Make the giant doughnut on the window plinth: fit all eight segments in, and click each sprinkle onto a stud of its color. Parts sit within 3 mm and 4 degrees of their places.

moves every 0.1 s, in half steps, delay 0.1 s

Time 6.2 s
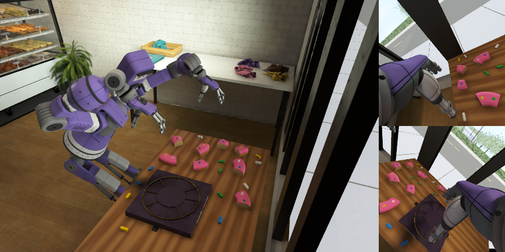C531 R464634472500600500599500490096t515488623i521606624m504606625r487607622e375622466 L532646561500600500401500511096t515512623i521394624m504394625r487393622e485628629

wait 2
Li501500500r500511501
Li502500500m501500500r500542494
Li502500500m502500500r502563467
Lr503549448
Lr502521458
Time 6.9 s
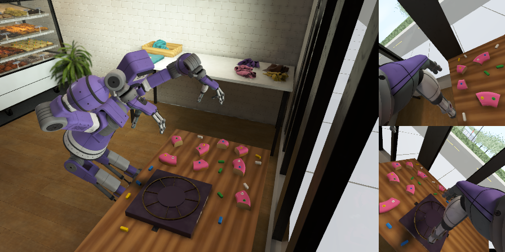C531 R464634472500600500599500490096t515488623i521606624m504606625r487607622e375622466 L532646561500600500401500511096t515512623i523394624m506394625r489458589e485628629

Lr501502478
hold
Lr500499496
hold
Ri501500500r500489501
Ri502500500m501500500r500458494
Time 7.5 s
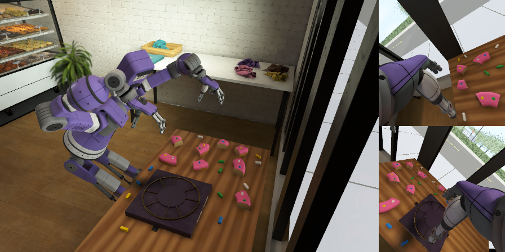C531 R464634472500600500599500490096t515488623i521606624m504606625r487606622e375622466 L532646561500600500401500511096t515512623i523394624m506394625r490460566e485628629

Rm502500500r502437467
Rm502500500r503452448
Ri501500500r502481459
Rr501497481
Rr500499493
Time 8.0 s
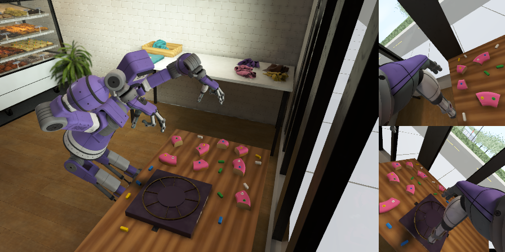C531 R464634472500600500599500490096t515488623i523605624m506606625r490540572e375622466 L532646561500600500401500511096t515512623i523394624m506394625r490460566e485628629

Rr500500495
R500496500 L500496500
R498488500e507500488 L498486500e506504494
R498476500e509494481 L498474500e509502491
R500464500e509482481 L498464500e507492488
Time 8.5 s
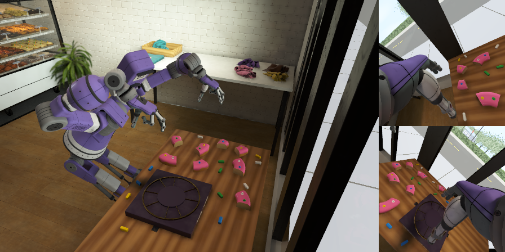C531 R463632472500600500599500490096t515488623i524605624m506606625r490540566e376621464 L532644561500600500401500511096t515512623i523394624m506394625r490460566e486628628

R500456500500500500500e509470487 L500456500e503482486
R498446502e509462491 L500446500500500498500e501474484
R498444500e508458495 L500444500e499470484
R500450500e506460496 L498450500e499470486
R502460500e502464496 L500460500e499472490
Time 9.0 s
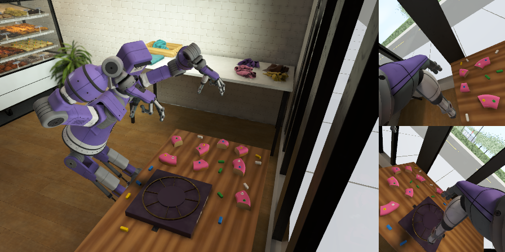C531 R463619472501600500599500490096t515488623i524605624m506606625r490540566e378612462 L532630561501600500401501511096t515512623i523394624m506394625r490460566e486621624

R500460500500500498500e502464496 L500460500e499470492
R500458500e502462496 L500458500e497468492
R500456500e502460496 L500456500e497466492
R500456500e502458496 L500458500e497466492
R500456500e500458496 L500456500e497464492
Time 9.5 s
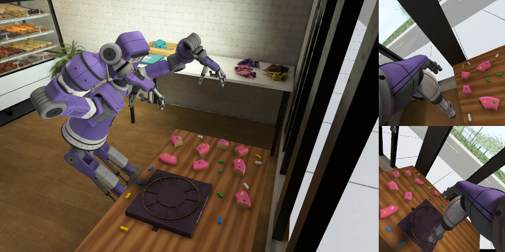C531 R463608472501600500599499490096t515488623i524605624m506606625r490540566e379602461 L532619561501600500401501511096t515512623i523394624m506394625r490460566e485613622

R500454500e500456498 L500452500e495462490
R500454500e500456498 L500454500e495464490
R500456500e500456498 L498456500e495464492
R500456500e500456496 L500456500e495464492
R500456500e500456496 L500456500e493464489
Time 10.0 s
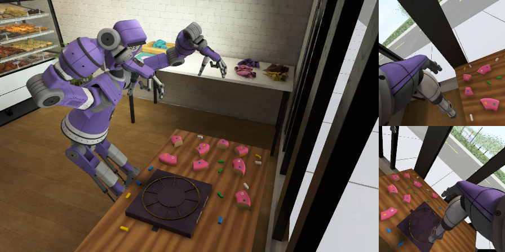C531 R463596472501600500599499490096t515488623i524605624m506606625r490540566e379590460 L532607561501600500401501511096t515512623i523394624m506394625r490460566e484603619

R500456500e498454498 L500458498e493466487
R502464500e498458496 L502466500e493472489
R504476500e499464492 L504478500e494480494
R504488500500500502500e503478492 L504490500500500502500e497494492
R504500498 L502504498e501506492
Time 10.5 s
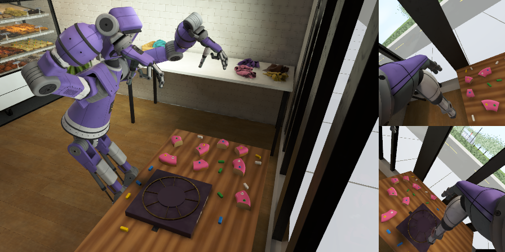C531 R463587472501600500599499490096t515488623i524605624m506606625r490540566e379580459 L532598561501600500401501511096t515512623i523394624m506394625r490460566e482597617

L502508500e502508496
Le500500498
hold
hold
Re506506494
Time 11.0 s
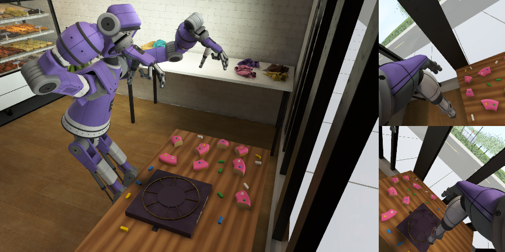C531 R464588472500600500599500490096t515488623i524605624m506606625r490540566e379580459 L532599561500600500401500511096t515512623i523394624m506394625r490460566e483598616

Re521520483
Re532530478
R500500502e534532478
Re533528482
R500498502e531524486
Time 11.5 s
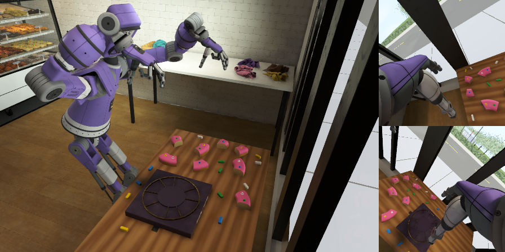C531 R464587472500600500599500490096t515488623i524605624m506606625r490540566e386587454 L532599561500600500401500511096t515512623i523394624m506394625r490460566e482598616

Re529522488
Re527520490
Re523516492
hold
hold
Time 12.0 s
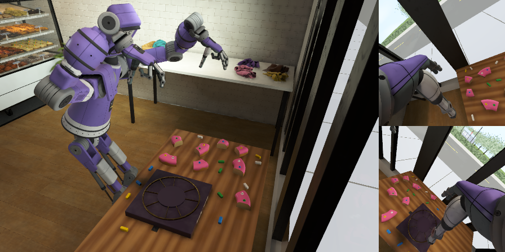C531 R464587472500600501599500490096t515488623i524605624m506606625r490540566e392592452 L532599561500600500401500511096t515512623i523394624m506394625r490460566e482598616

hold
hold
hold
Re494494504
Re483486507
Re475480510
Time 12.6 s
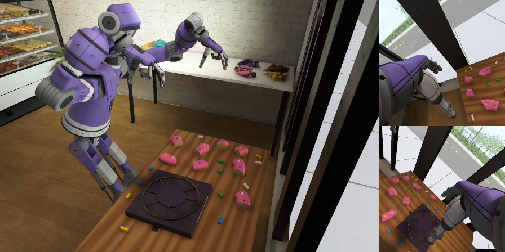C531 R464588472500600500599500490096t515488623i524605624m506606625r490540566e390590452 L533599561500600500401500511096t515512623i523394624m506394625r490460566e483598616

Re471476512
Re469474514
Re465468520
Re462466523
R498500498e462462527
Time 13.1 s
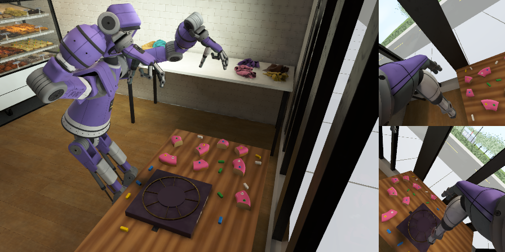C531 R464587472500600500599500490096t515488623i524605624m506606625r490540566e382583457 L532599561500600500401500511096t515512623i523394624m506394625r490460566e483598616

Re460458533
Re461454537
Re474466530
hold
hold
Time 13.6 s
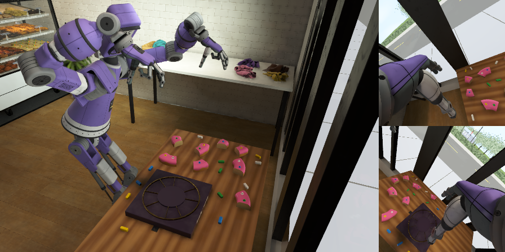C531 R464587472500600500599500490096t515488623i524605624m506606625r490540566e375574464 L532599561500600500401500511096t515512623i523394624m506394625r490460566e482598616

hold
R500500500
hold
R500502498
R502510494502502500500
R503520486506504500500
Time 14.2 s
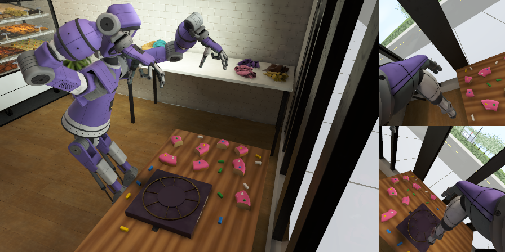C531 R464588471500600501599500489096t515488623i524605624m506606625r490540566e375575463 L532599561500600500401500511096t515512623i523394624m506394625r490460566e482598616

R505532480510506501500
R508544476512508503500e508538474
R514558475514508503500e512548469
R518572475516508505500e516558467
R524584480518508505500e523566466
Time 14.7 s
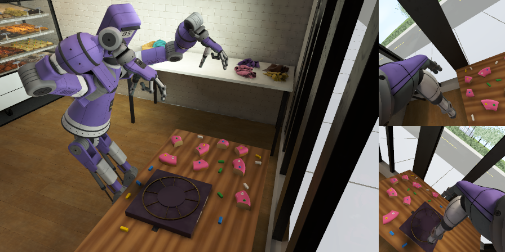C531 R466601466498599512599504483096t515488623i524605624m506606625r490540566e377585457 L532599561500600500401500511096t515512623i523394624m506394625r490460566e482598616

R531596488520508507500e531576464
R538602503522506508500e538578467
R545610519521504510500e550586470
R553614540519500511500e562590474
R560618562517496511500e576590481
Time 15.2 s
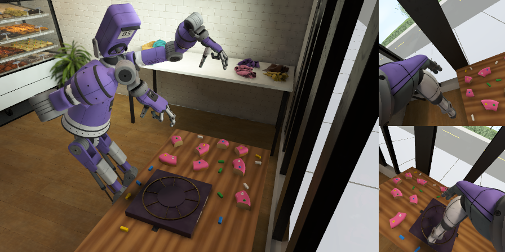C531 R477627469492595531597515481096t515488623i524605624m506606625r490540566e388607448 L532599561500600500401500511096t515512623i523394624m506394625r490460566e482598616

R562616585513492511500e585594490
R563606607511488509500e596586503
R561592631508484507500e603574513
R556584648506482506500e610566526
R546572664502478504500e618558538
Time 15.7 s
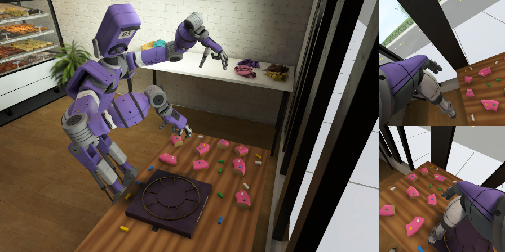C531 R492654499479590537597525494096t515488623i524605624m506606625r490540566e414628450 L532599561500600500401500511096t515512623i523394624m506394625r490460566e482598616

R536558673498474500500e617544548
R521548678494472496500e614534558
R507536679493472491500e611522568
R492528674491470489500e605510576
R478522669489468485500e598500581
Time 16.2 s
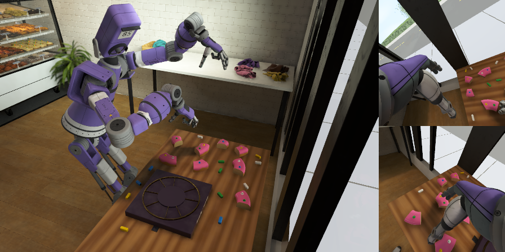C531 R496666545474593526596522517096t515488623i524605624m506606625r490540566e444636467 L532599561500600500401500511096t515512623i523394624m506394625r490460566e482598616

R469518654489468483500e588490585
R458516641489470483500e578484586
R453516625489472481500e568478585
R448514613491472481500e558474584
R447516594491474481500e547476578
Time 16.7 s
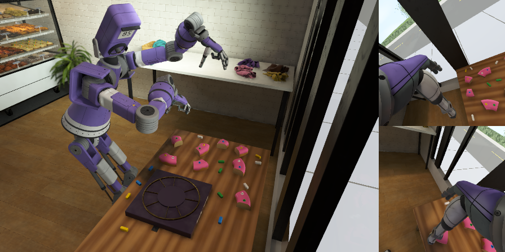C531 R486671579485598510591510541096t515488623i524605624m506606625r490540566e464631489 L532599561500600500401500511096t515512623i523394624m506394625r490460566e482598616

R448514579491476483500e539472573
R453514563493478485500e529476564
R460514549495482488500e522480554
R467512538497484490500e515482545
R472510528497488492500e512484535
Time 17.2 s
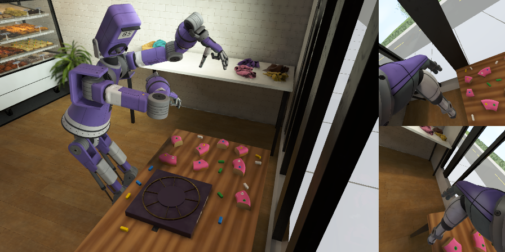C531 R475675595497600502582502557096t515488623i524605624m506606625r490540566e472625505 L532599561500600500401500511096t515512623i523394624m506394625r490460566e482598616

R481506519496492494500e508488525
R489504509498496496500
R496502504
hold
hold
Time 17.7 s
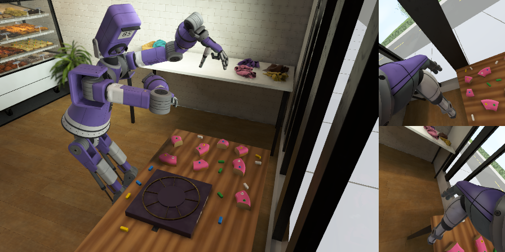C531 R472676597500600500580500560096t515488623i524605624m506606625r490540566e473624509 L532599561500600500401500511096t515512623i523394624m506394625r490460566e482598616

R500500502t500503501i500494501m500497500 L502506506500498500500t500497501i500506501m500503500
R500500504500498500500t500508501i500489501m500492500 L505516512500496500500t500492501i500511501m500508500e500504522
R497502508t500512501i500486500m500488500 L508532525500494500500t500488501i501514500m500512500e503506538
R495502512500498500500t500512500i500490500m500488500 L513544537500492500500t500488500i501510500m500512500e502508554
R491504515500498500500t500506500m500495500 L517562549500488500500t500494500i500505500m500505500e501516566
R491500519500496500500t500505500m500495500 L518566557500486500500t500495500m500505500e499524568
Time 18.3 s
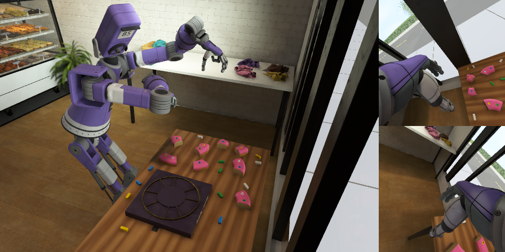C531 R472676599500600500580500561074t515502624i524589625m506593625r490540566e473624511 L535607567500600500400500506074t515498624i524410625m506407625r490460566e483600627

R488506523500496500500t500505500i500497500m500498500 L522578562500484502500t500494500i500503500m500502500e500542562
R488506529500494500500t500514500i500493500m500494500r500500498 L524578562500484502500t500486500i500507500m500506500r500500498e498548556
R486506533500494500500t500503500i500499500m500498500r500500499 L522576564500484500500t500497500i500501500m500502500r500500501
R483506537500494500500t500497500i500503500r500500501 L522578564500484500500t500504500i500497500r500500501
R483506541500494500500r500500501 L520572562500484500500
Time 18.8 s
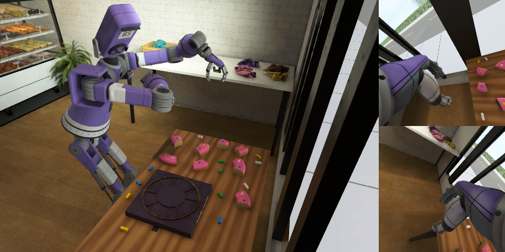C531 R468677606500600500577500564060t515511624i524585625m506588625r490540565e474626519 L540626583500600500400500492061t515489624i524415625m506412625r490460566e482612642

R481508543500492500500t500496500 L522576562500484500500
R479508543500492500500 L522576560500486500500
R479508543500492500500e497518542 L522578562500486500500
R481508541500492500500e493534538 L520576562500484500500
R483508537500494500500e490544531 L520574562500484500500
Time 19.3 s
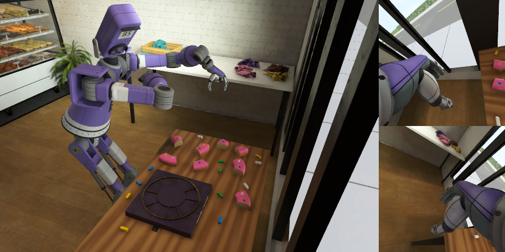C531 R463679618500600500572500569067t515505624i524588625m506588625r490540566e473630530 L546646599500600500402500478068t515495624i524412625m506412625r490460566e478623652

R486508531500494500500e488548527 L522576560500484500500
R488508529e486544525 L522576560500484498500
R488510525502496500500e486538521 L520578560500486498500
R490508521502496500500e489528519 L520574562500486500500
R493508518500496498500e493518516 L518574557500486500500
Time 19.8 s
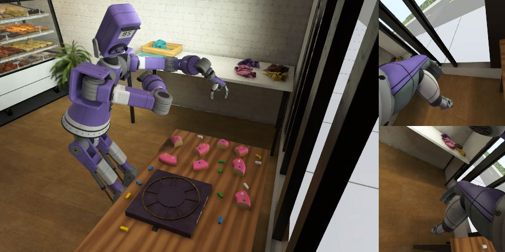C531 R460681626499600500569500573067t515505624i524588625m506588625r490540566e470641537 L551666615500600500407500465068t515495624i524412625m506412625r490460566e474632659

R495508514e495508514 L519566549500486500500
R495508510500498500500 L513556539502490500500
R496508506 L510546531502492500500
L507530521
R500502500e494514500 L503518512500496498500
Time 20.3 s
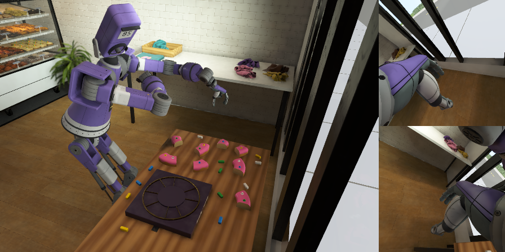C531 R458683628500600500568500574067t515505624i524588625m506588625r490540566e469642539 L555681626500600500410500456068t515495624i524412625m506412625r490460566e472637660

R500502500e494516500 L502510504
hold
hold
hold
hold
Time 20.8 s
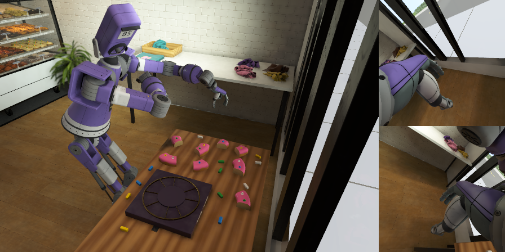C531 R458684628500600500568500574067t515505624i524588625m506588625r490540566e469644539 L555683627500600500411501455068t515495624i524412625m506412625r490460566e471637660

hold
B501499497
B503497487
B507493473
B510489457
B513486445
B515484436
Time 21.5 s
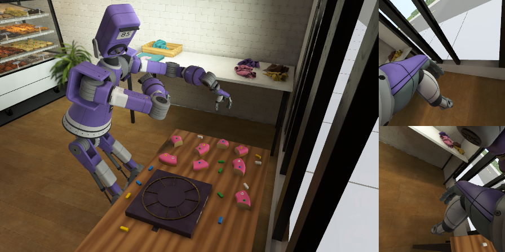C531 R466684618500600500574500567067t515505624i524588625m506588625r490540566e467644525 L562683607501600500407501463068t515495624i524412625m506412625r490460566e484637646

B517482429
B518480425
B518479422
B517481426
B516483431
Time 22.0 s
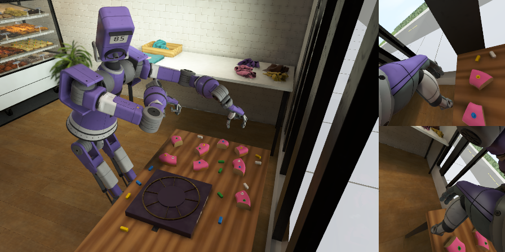C531 R482684584500600500589500546067t515505624i524588625m506588625r490540566e458644494 L571683549500600500401500489068t515495624i524412625m506412625r490460566e507637606

B514485439
B512487448
B509490462
B506494477
hold
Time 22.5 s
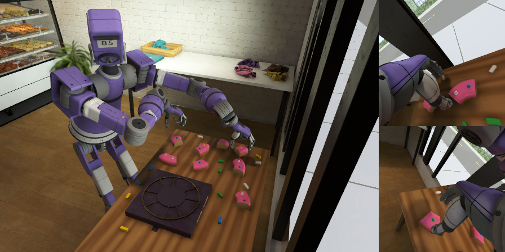C531 R487684559500600500596500528067t515505624i524588625m506588625r490540566e449644477 L568683507501600500400500507068t515495624i524412625m506412625r490460566e515637579

hold
hold
hold
hold
R500508498 L500508498
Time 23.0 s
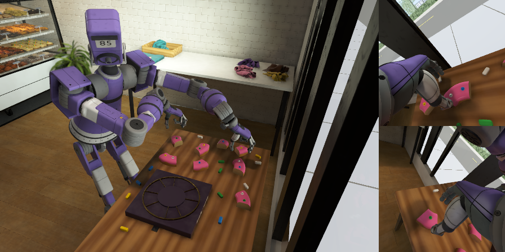C531 R487684559500600500596500527067t515505624i524588625m506588625r490540566e449644477 L568683506501600500400501508068t515495624i524412625m506412625r490460566e515637579

R500518500e490526501 L500518498
R502534498e480548505 L500536498
R502546496e473558506 L500548496
R500550496500502500500e472556506 L500554494500502500500
R500546498e472552506 L500548494
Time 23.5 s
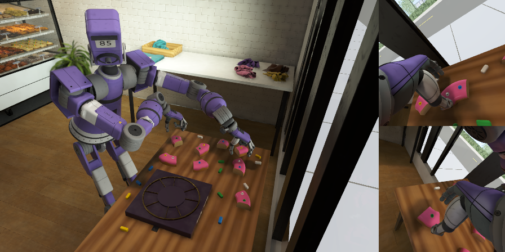C531 R487691558500600500596500527067t515505624i524588625m506588625r490540566e444655478 L568691505500600500400500508068t515495624i524412625m506412625r490460566e514641577

R502534498e475542506 L500534496
R500522498e482530505 L500522498
Re490514501 L500510498500500500500
R500502500
hold
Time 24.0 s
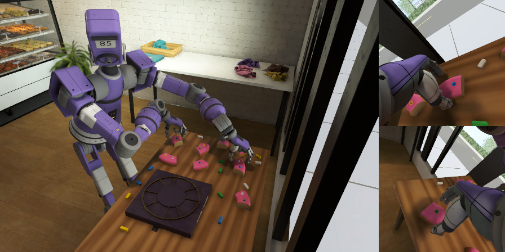C531 R487698557500600500596500526067t515505624i524588625m506588625r490540566e440661479 L568698505500600500400500509068t515495624i524412625m506412625r490460566e513643576

hold
R500500500
hold
R502502500 L502502500
R506508504 L506506500
R510512507 L506512500
R510514507e493514510 L506514500500502500500
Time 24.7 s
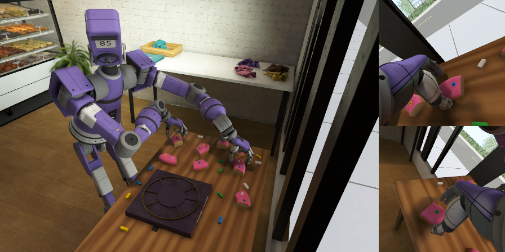C531 R488699558500600500596500526067t515505624i524588625m506588625r490540566e440662480 L569699505500600500400500509068t515495624i524412625m506412625r490460566e513643576

R508520505e485526511 L506520500
R504534502e479530511 L504532500
R502538500e479526507 L502538500
R500530500e482522505 L502530498
R500520500t500505500i500495500m500495500e486518505 L500522500t500495500i500505500m500505500
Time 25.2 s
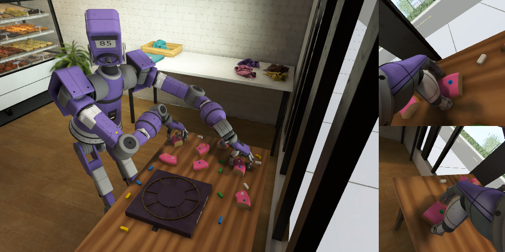C531 R489706559500600500596500526067t515505624i524588625m506588625r490540566e436668483 L570706504500600500400500510068t515495624i524412625m506412625r490460566e512646574

R500510500 L500510500
R500506500t500505500i500495500m500495500 L500504502t500495500i500505500m501505500
Rt500504500i500495500m500495500 L500502500t500496500i500505500m501505500
Rt500504500i500495500m500495500 Lt500496500i500505500m500505500
Rt500504500i500495500m500495500 Lt500496500i500505500m500505500
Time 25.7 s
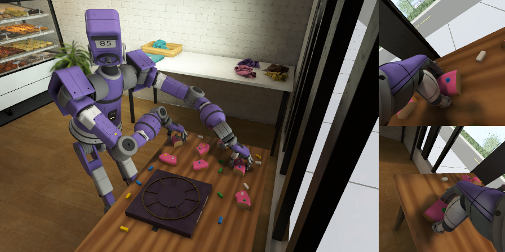C531 R490708559500600500596500526054t515511625i524581625m506581625r490540566e435669483 L570708504500600500400500510053t515488624i524420625m507420625r490460566e511647574

Rt500505500i500498500m500498500 Lt500501500i500505500m499500500
Rt501517498i499494499m500494498r500500498 Lt500495500i500502500m500502500
Rt502527495i499489498m500489497r500500497 Lt501482498i499506499m500507498r500500497
R500496500t502529494i499486498m500487496r500500497 L500498500t502471494i499511498m500513496
R500488498500498498500t502530493i499484497m500484496r500500497 L500494500t502471494i499514498m500514496r500500497
R501476486r500500497 L496488498498498500500t502470493i499516497m500516496r500500497
